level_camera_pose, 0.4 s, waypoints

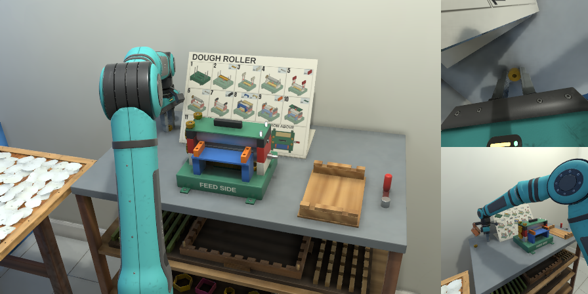R -220 721 1394, 0 100 0, -55 0 -83, 24. Base. Camera 737, -3 50 86, 100 5 0
R445680598500600500445500417024 B500500500

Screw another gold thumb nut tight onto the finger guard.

R444671597500600500447500415013
